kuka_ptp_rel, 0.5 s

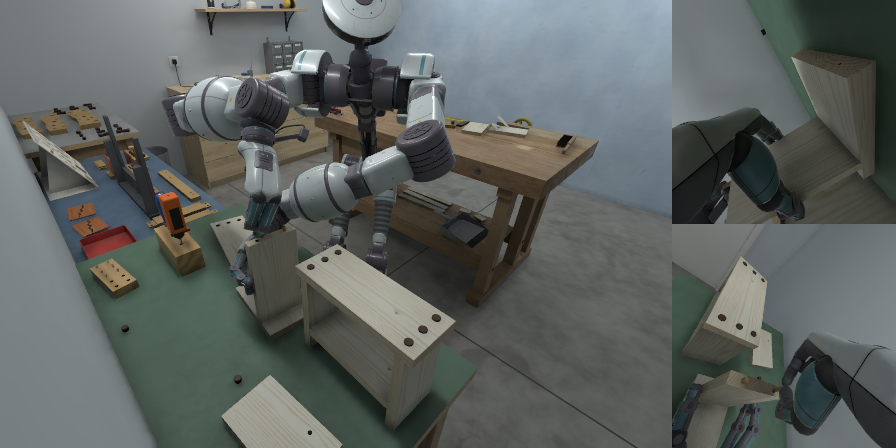R joints 114 31 -75 95 55 -79 23, 852 -47 266, 17 -29 -94, 84 54 -1, 0, tips 24 46 133, 27 69 135, 9 55 85. L joints 115 10 -117 97 1 -102 29, 814 -32 124, 62 78 -4, -78 62 1, 106, tips 21 1 154, 29 -126 155, 5 -125 155. Torso joints 422. Base. Camera 1363 277 646, -81 -24 -53, -28 96 0

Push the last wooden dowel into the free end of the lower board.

R: PTP_REL {A1 0.36, A2 -0.12, A3 -1.34, A4 -0.07, A5 -0.34, A6 0.23, A7 0.23}
L: PTP_REL {A1 0.12, A2 0.05, A3 0.05, A4 0.08, A5 0.03, A6 -0.01, A7 -0.05}
L: GRIP(91.3)
SET_torso({t1 -0.9})
